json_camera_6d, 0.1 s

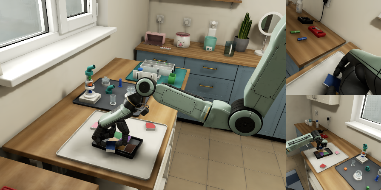R -120 193 889, -6 96 29, -100 -3 -8, 17, tips 23 30 129, 23 80 131, 8 53 78, -13 50 70. Camera 1450, 6 -88 -46
{"arm": {"position": [-0.120, 0.193, 0.889], "rotation": [0.072, 0.290, -0.954, -0.996, -0.032, -0.085], "gripper": 0.017, "thumb": [0.023, 0.030, 0.129], "index": [0.023, 0.080, 0.131], "middle": [0.008, 0.053, 0.078], "ring": [-0.013, 0.050, 0.070]}}

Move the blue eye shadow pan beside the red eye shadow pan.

{"arm": {"position": [-0.104, 0.174, 0.924], "rotation": [0.274, 0.286, -0.918, -0.962, 0.070, -0.265], "gripper": 0.002, "thumb": [0.023, 0.038, 0.126], "index": [0.024, 0.071, 0.128], "middle": [0.008, 0.053, 0.077], "ring": [-0.013, 0.050, 0.068]}}
